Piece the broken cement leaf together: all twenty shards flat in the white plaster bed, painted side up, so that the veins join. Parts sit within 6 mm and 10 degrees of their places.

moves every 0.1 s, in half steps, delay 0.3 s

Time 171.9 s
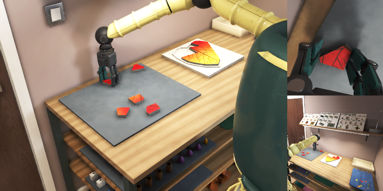C534 R451702592500600498585499447057e563600588

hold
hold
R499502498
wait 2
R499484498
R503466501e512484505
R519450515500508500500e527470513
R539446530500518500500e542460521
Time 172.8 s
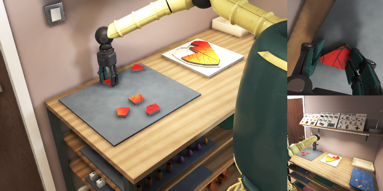C534 R451702592500600498585499447057e563600588

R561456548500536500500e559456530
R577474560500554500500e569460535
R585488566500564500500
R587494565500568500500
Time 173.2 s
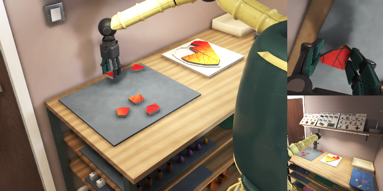C534 R455693595499600499581500442057e568593590

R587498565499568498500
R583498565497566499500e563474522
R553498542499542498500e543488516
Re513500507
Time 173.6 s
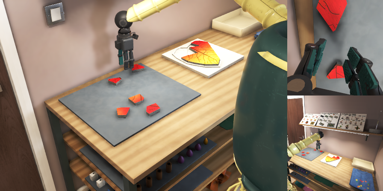C534 R472690609498600499547500412048e583584597

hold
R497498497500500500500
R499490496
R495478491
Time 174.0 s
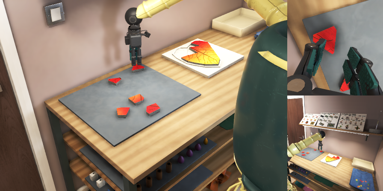C534 R484689618499600499517499402049e592581600

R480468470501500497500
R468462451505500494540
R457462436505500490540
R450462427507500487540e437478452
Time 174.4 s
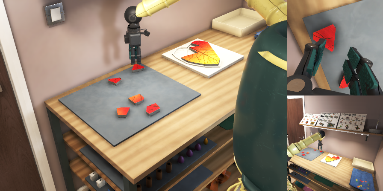C534 R484687617499600499517499401049e592580600

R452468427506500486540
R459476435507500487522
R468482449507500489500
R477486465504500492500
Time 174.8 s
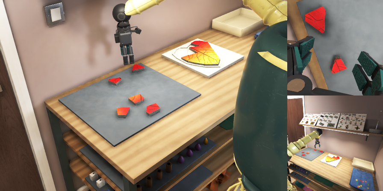C534 R474678602506600503517502401095e582574591

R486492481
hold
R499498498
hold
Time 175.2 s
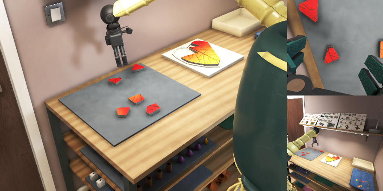C534 R468675593513599507517504402112e571571582

hold
R503500501
R499504503500498500500
R490512503500490500500
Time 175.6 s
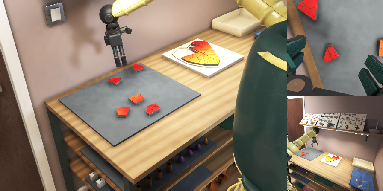C534 R467674592513599506517504402112e570571581

R482522503499478503460e493526511
R476530505495462506460e500536521
R476534505494450508460e505538524
R478534505492444509476e508540525
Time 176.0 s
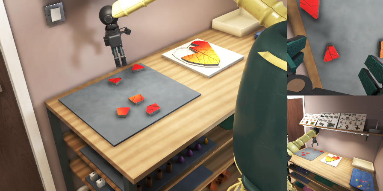C534 R466676592513599507521504402112e570572582

R480534502490442509500e508542527
R482536501490442507500e508548527
R486538502491446505500e505550524
R490540501493458504500
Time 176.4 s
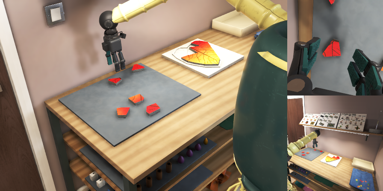C534 R461683594506600506552502415070e570580586

R492538500495472504500
R494534500497486503500
R497528499
R500514500
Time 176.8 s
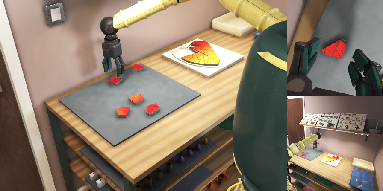C534 R458692594500600499582499443070e571590591

hold
hold
R499500498
hold
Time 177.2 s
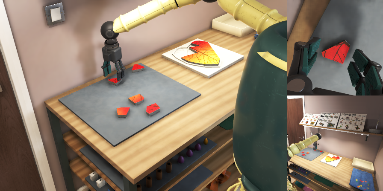C534 R457697594499600498584500446070e570594592

hold
R499498498
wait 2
R500512500
R501524502500498500500
R501528502
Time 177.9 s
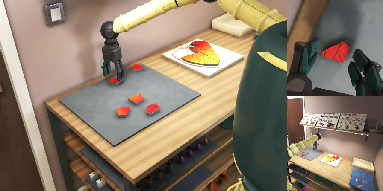C534 R457697594499600498584500446070e570594592

R500522500
hold
R500502500
R500500500500500500478
